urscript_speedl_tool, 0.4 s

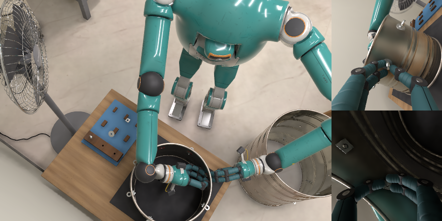R 190 1122 172, 90 43 -2, -31 69 66, 5, tips 0 -12 130, 12 7 128, -12 14 130. L 216 1120 180, -98 0 -21, -7 93 35, 4, tips 0 15 146, 12 -9 148, -12 -4 147. Base. Camera 1253, 4 93 36, 100 -4 0

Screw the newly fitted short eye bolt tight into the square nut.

speedl(in_tool([0.000, 0.000, 0.000, 0.00, 0.00, 0.00]), a=5) # right
rq_move(255) # right
set_thumb([0.000, 0.000, 0.000]) # right
set_index([0.000, 0.000, 0.000]) # right
set_middle([0.000, 0.000, 0.000]) # right
speedl(in_tool([-0.001, -0.008, 0.004, 0.00, -0.01, 1.95]), a=5) # left
rq_move(255) # left
set_thumb([0.000, -0.056, -0.030]) # left
set_index([0.000, 0.044, -0.026]) # left
set_middle([0.000, 0.040, -0.023]) # left
set_base([0.000, 0.000, 0.000])
